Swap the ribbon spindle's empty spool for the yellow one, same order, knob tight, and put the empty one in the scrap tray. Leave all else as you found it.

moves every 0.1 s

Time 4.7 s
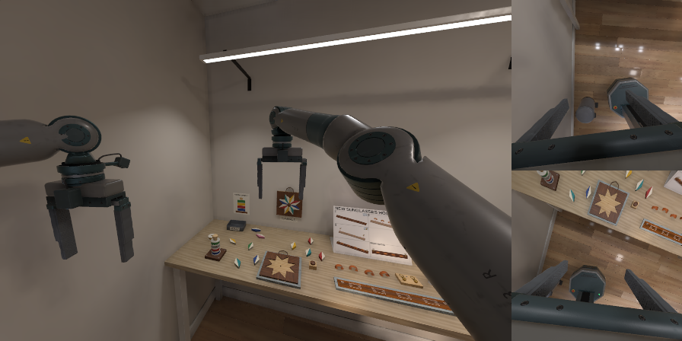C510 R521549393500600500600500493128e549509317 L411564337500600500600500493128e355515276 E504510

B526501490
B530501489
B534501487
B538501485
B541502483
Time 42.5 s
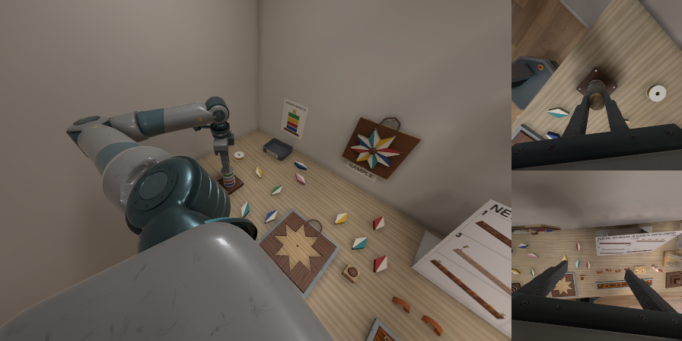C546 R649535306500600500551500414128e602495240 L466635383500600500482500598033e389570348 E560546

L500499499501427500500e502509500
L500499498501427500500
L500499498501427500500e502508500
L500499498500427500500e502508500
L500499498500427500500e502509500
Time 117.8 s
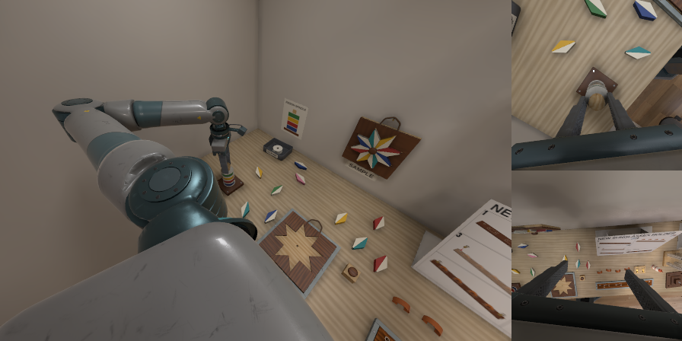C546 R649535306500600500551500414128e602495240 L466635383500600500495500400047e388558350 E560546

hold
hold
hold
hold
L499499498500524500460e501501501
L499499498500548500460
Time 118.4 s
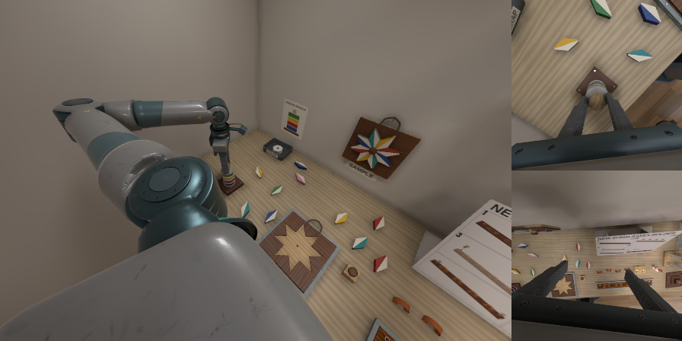C546 R649535306500600500551500414128e602495240 L466635383500600500494500400033e388558350 E560546

L499499498500566500460e503496503
L500499499500571500490
L500499499500573500490e502495503
L500499499500573500490
L500499499500573500500e501497502
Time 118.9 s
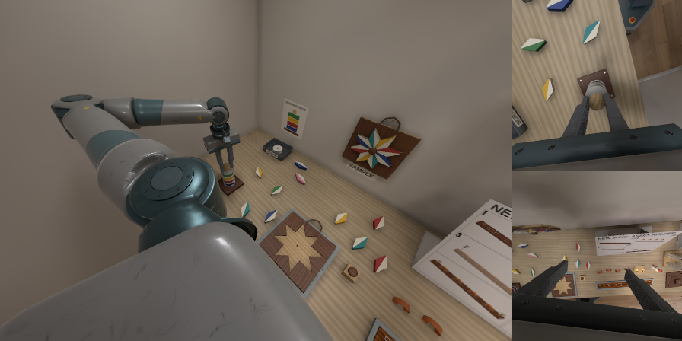C546 R649535306500600500551500414128e602495240 L466635383500600500411500455033e389556350 E560546

L500499499500573500500
L499499499500573500500e502498502
L499499499500573500500
L499499499500573500500e501499501
L500499499500573500500
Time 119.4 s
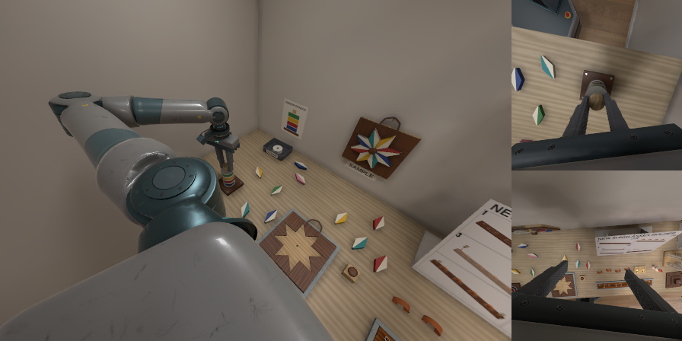C546 R649535306500600500551500414128e602495241 L466635383500600500417500556033e389554350 E560546

L500499499500573500500
L500499499500573500500e502495503
L500499499500573500500
L500499499500573500500e502498503
L500499499500574500500
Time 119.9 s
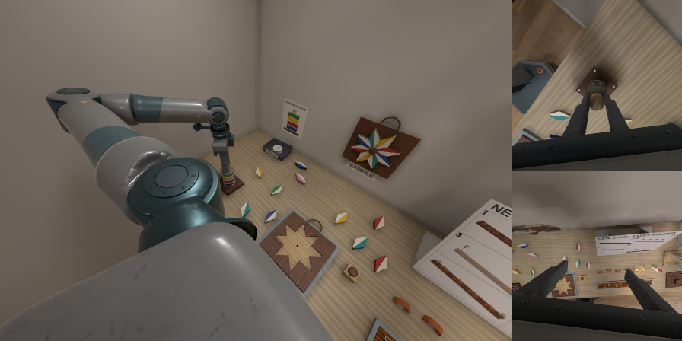C546 R649535306500600500551500414128e602495241 L466635383500600500509500600033e389552351 E560546

L500499499500574500500e502498503
L499499499500573500500
L499499499500573500500e502498502
L499499499500573500500
L499499499500573500500e502498502
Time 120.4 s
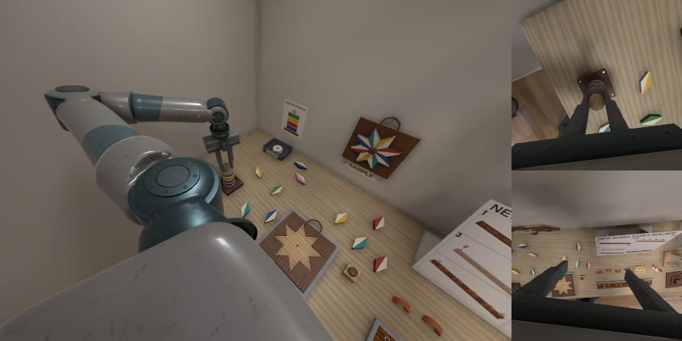C546 R649535306500600500551500414128e602495241 L466636383500600500592500539033e389551351 E560546

L500499499500573501500
L500499499500573500500e504498504
L500499499500573500500
L500499499500573500500e501498502
L499499499500573500500
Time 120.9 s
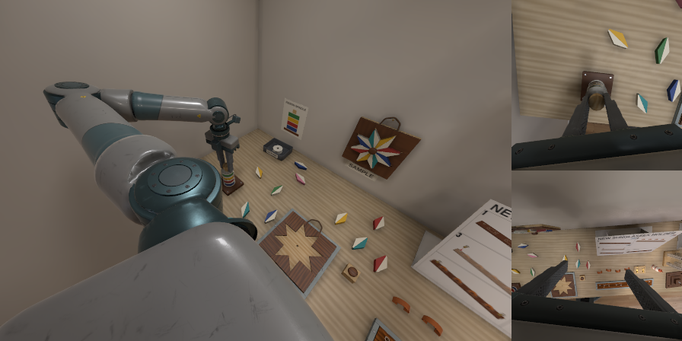C546 R649535306500600500551500414128e602495241 L466636383500600500579500439033e389549351 E560546

L499499499500557500500
hold
L499499499500513500500
hold
hold
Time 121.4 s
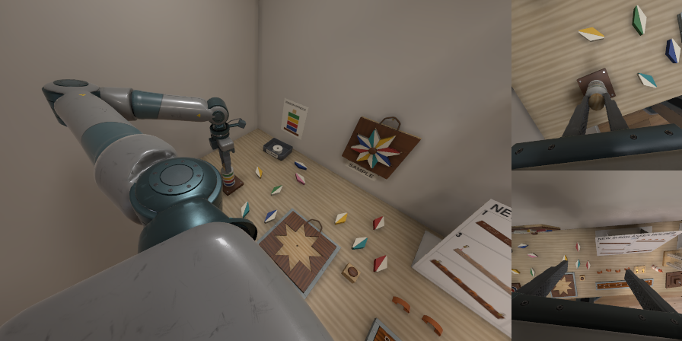C546 R649535306500600500551500414128e602495241 L466635383500600500550500413033e390548351 E560546

hold
L500499499500501500527
hold
hold
hold
L499497498500500500530
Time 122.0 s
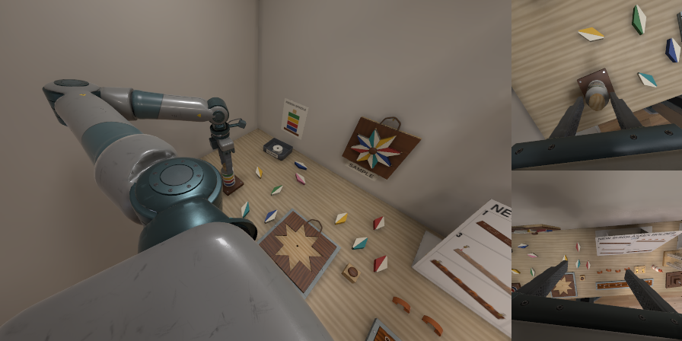C546 R649535306500600500551500414128e602495241 L466636383500600500549500413060e390548351 E560546

L499492498e500502500
L499485498e498502498
L500473498e499502498
L504462497501499500538e499501499
L513453492501496500500e506501506
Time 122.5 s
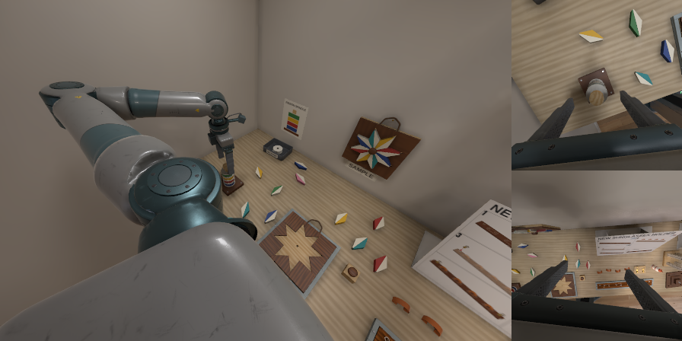C546 R649535306500600500551500414128e602495240 L467628383500600500549500413119e389548350 E560546

L525450486500492500500e514500516
L538455480500487500500e525502528
L545462477499485500500e534504536
L545470477499485500500
L538476480499487500500
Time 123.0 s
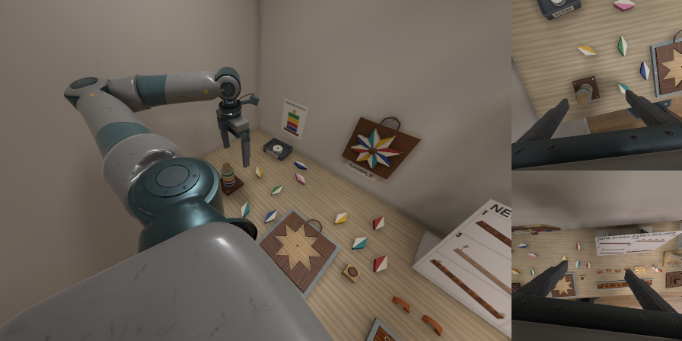C546 R649535306500600500551500414128e602495240 L481611376500600500563500422128e397549360 E560546

L526483484500491500500
L516488489500494500500
L508493493
hold
hold
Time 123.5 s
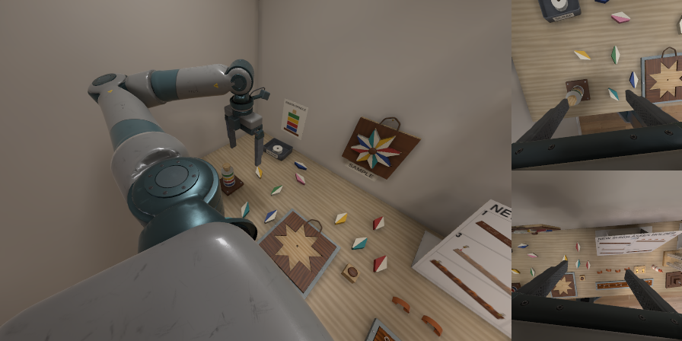C546 R649535306500600500551500414128e602495240 L488606372500600500570500429128e404549366 E560546

hold
L497501501500499500460
L492504503500497500460
L482510507500494500460
L473515511500490500467
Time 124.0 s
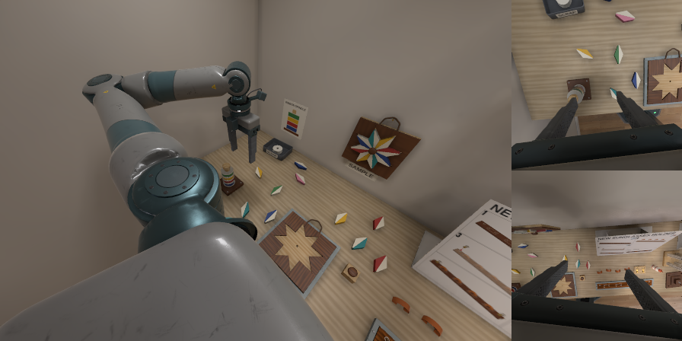C546 R649535306500600500551500414128e602495240 L485608373500600500573500432088e402549364 E560546

L463521516500486500500
L457525520500484500500
L456529520500484500500e472499470
L462531517501486500500
L474533512501490500500
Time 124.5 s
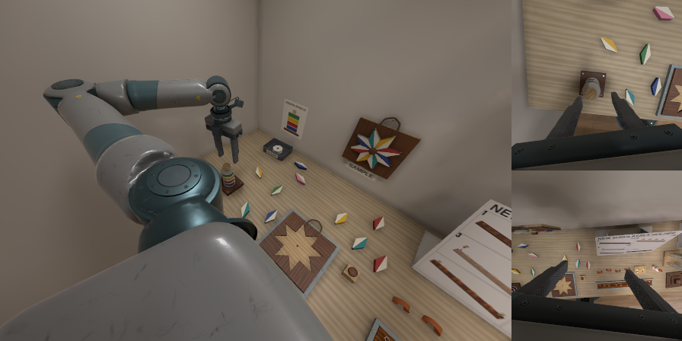C546 R649535306500600500551500414128e602495240 L469620382500600499586499449065e390548352 E560546

L485535506501494500500
L493534502
L497531500501499500485
L499525499
L500518498e503504504
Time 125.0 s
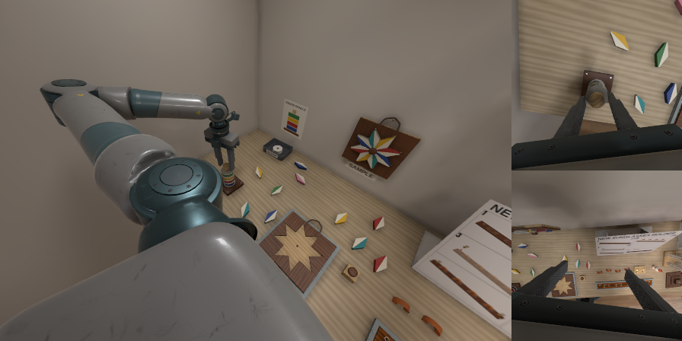C546 R649535306500600500551500414128e602495240 L466633383500600500588500452050e389547351 E560546

hold
hold
L500499499
hold
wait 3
L499499499500500500460
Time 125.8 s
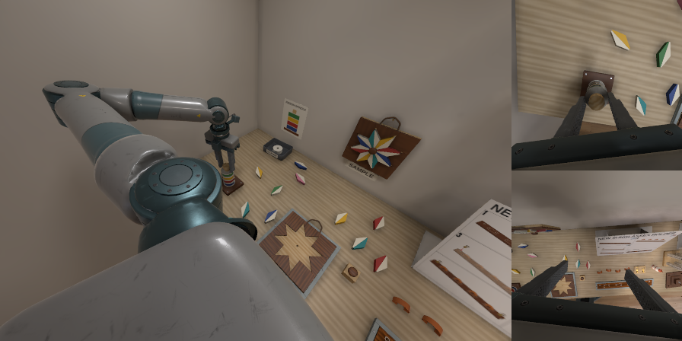C546 R649535306500600500551500414128e602495240 L466635383500600500588500452050e390548351 E560546

L499499499500500500460
L499499499500500500460
L500499499500500500490
L500499499500509500490
L500499499500524500490
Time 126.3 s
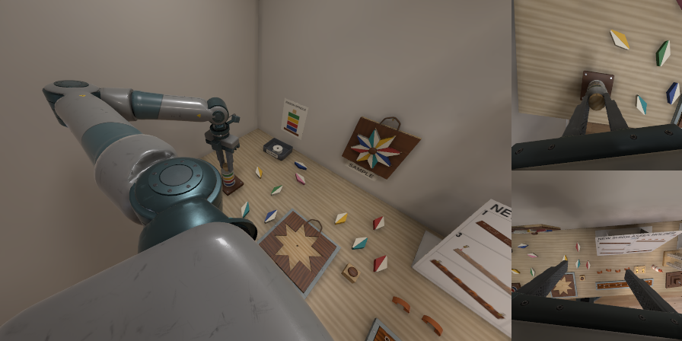C546 R649535306500600500551500414128e602495241 L466635383500600500586500448033e390548351 E560546

L500499499500538500500
L499499499500547500500e502498502
L499499498500541500500
L499499498500526500500
hold
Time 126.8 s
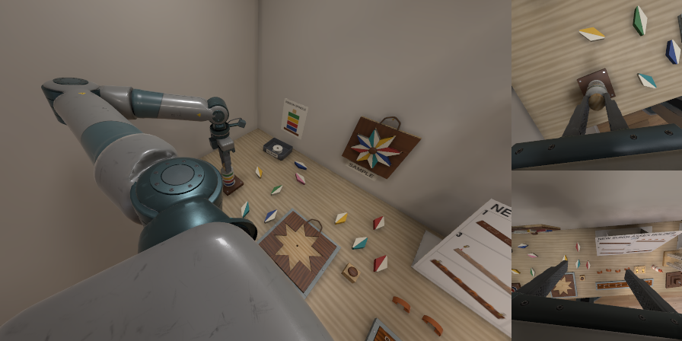C546 R649535306500600500551500414128e602495241 L466635383500600500550500413033e390547352 E560546

hold
L500499499501502500500
hold
hold
hold
L500499499500501500528
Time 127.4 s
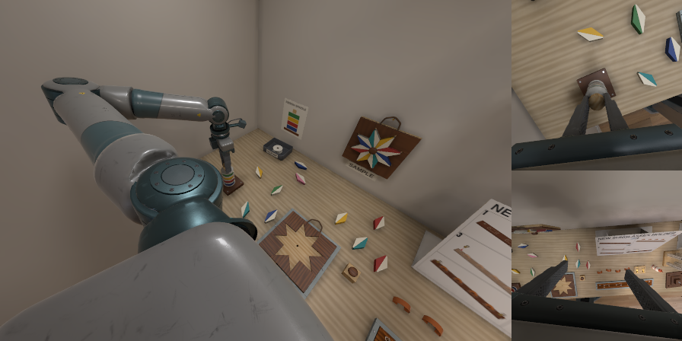C546 R649535306500600500551500414128e602495241 L466635383500600500548500412033e390547352 E560546

hold
hold
hold
L499496499500500500529
L499491498
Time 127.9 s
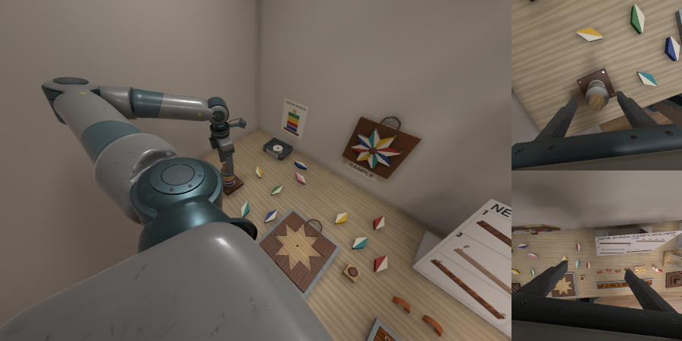C546 R649535306500600500551500414128e602495241 L466635383500600500547500412090e390547352 E560546

L499481499
L500469498e496501496
L506459496500498500538e501502501
L517452490500494500500e506503508
L529452484500490500500e518503520
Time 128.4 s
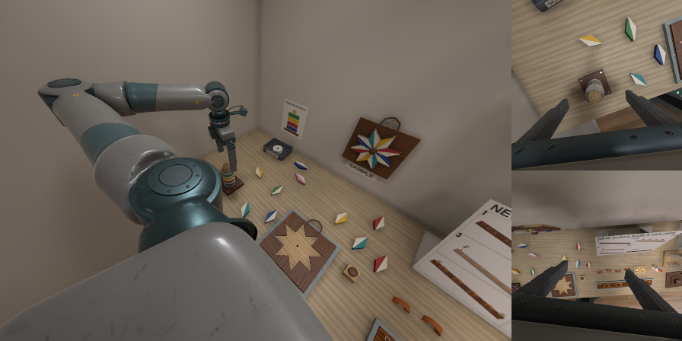C546 R649535306500600500551500414128e602495240 L468623382500600500550500413128e389547351 E560546

L541457479500486501500
L545464477500485501500
L543471477500486500500
L534478481500489500500
L524484486500492500500
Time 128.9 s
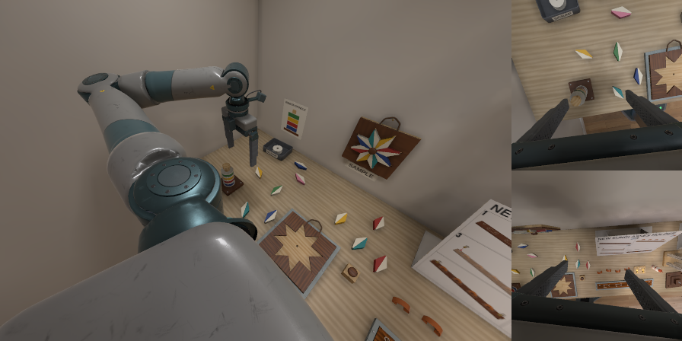C546 R649536306500600499551500414128e602495240 L486608373500600501566501425128e401548363 E560546

L514490491
hold
L502498497
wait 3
L500499498500499500500
hold
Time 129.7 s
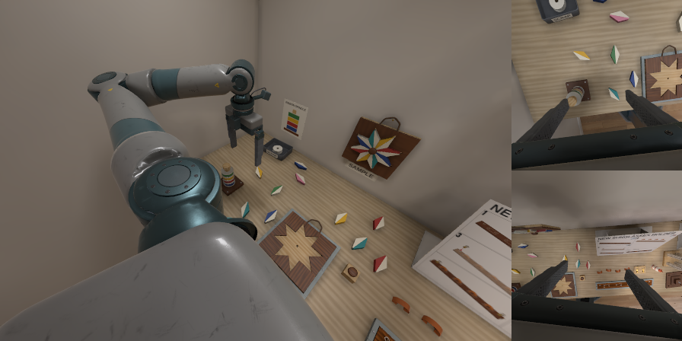C546 R649535306500600500551500414128e602495240 L489606372500600500568500427128e405548366 E560546

hold
hold
hold
hold
hold
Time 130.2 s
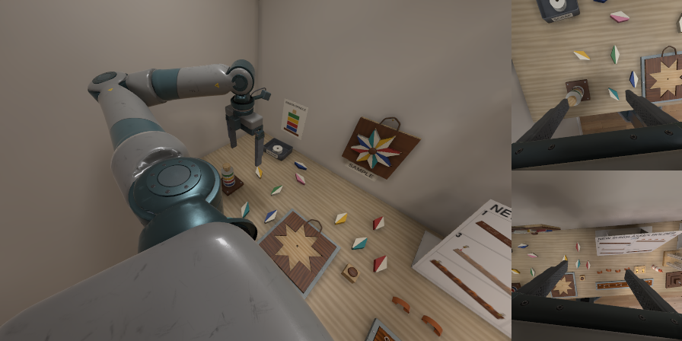C546 R649535306500600500551500414128e602495240 L489606372500600500569500428128e405548367 E560546

hold
hold
hold
hold
hold
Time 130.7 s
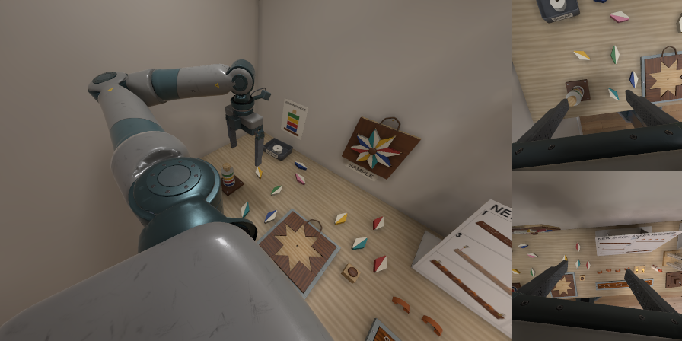C546 R649535306500600500551500414128e602495240 L489606372500600500569500428128e405548367 E560546

done
